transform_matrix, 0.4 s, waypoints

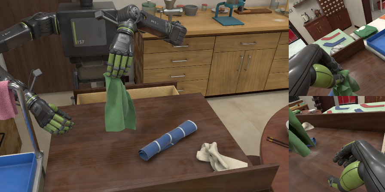R 579 -104 886, -9 76 -64, 98 18 9, 34, tips 15 23 124, 21 71 125, 4 72 126, -13 72 121, -27 74 109. L 601 60 1084, 21 -30 -93, -96 14 -26, 0, tips 15 -36 126, 21 -51 126, 3 -50 127, -13 -47 122, -27 -49 109. Base. Camera 1383 11 1496, -82 17 -54, 20 98 1
right matrix: -0.186 0.979 -0.085 0.579 0.624 0.185 0.759 -0.104 0.759 0.088 -0.645 0.886; gripper: 0.034; thumb: 0.015 0.023 0.124; index: 0.021 0.071 0.125; middle: 0.004 0.072 0.126; ring: -0.013 0.072 0.121; little: -0.027 0.074 0.109
left matrix: -0.207 -0.956 0.209 0.601 -0.943 0.139 -0.301 0.060 0.259 -0.260 -0.930 1.084; gripper: 0.000; thumb: 0.015 -0.036 0.126; index: 0.021 -0.051 0.126; middle: 0.003 -0.050 0.127; ring: -0.013 -0.047 0.122; little: -0.027 -0.049 0.109
base: 0.000 0.000 0.000

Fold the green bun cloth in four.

right thumb: 0.015 0.022 0.124
left matrix: -0.207 -0.956 0.209 0.601 -0.943 0.138 -0.301 0.060 0.259 -0.260 -0.930 1.084; thumb: 0.016 -0.053 0.121; index: 0.020 -0.044 0.123; middle: 0.004 -0.043 0.124
